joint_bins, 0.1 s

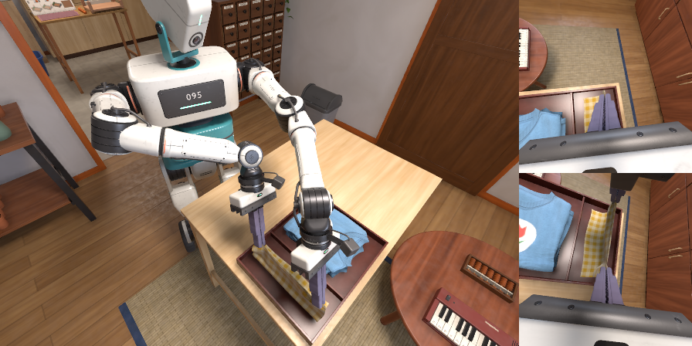R joints 105 -2 -112 79 -99 72 63, 562 39 875, 46 -9 -88, 31 -92 25, 2. L joints 93 2 -110 27 -78 57 48, 761 105 875, 46 -9 -88, 30 -92 25, 2. Torso joints 292. Base. Camera 866 -103 1504, -63 29 -72, 41 91 1

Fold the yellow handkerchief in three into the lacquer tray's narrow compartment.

128 128 126 129 126 128 130 7 128 130 127 135 126 123 133 0 128 128 128 128
